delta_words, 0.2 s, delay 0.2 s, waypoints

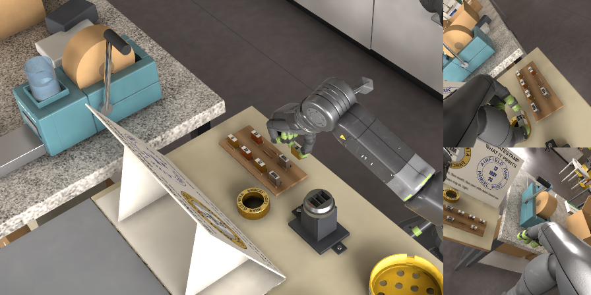R 122 872 1361, 0 100 0, -93 0 -36, 96, tips 15 -12 123, 21 106 124, 4 106 125, -13 107 122, -28 104 102. L 58 1049 1022, -1 100 0, 58 0 -81, 11, tips 15 -28 124, 15 -64 125, 7 -44 64, -10 -41 57, -21 -40 52. Base. Camera 1207, -6 71 70, 100 9 0

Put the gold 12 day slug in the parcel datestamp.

R right 0 tipaway 0 L right 16 up 6 near 52 tipright 1 close 11t501486496i502513496m500500499r500500501l500500500 B500500500
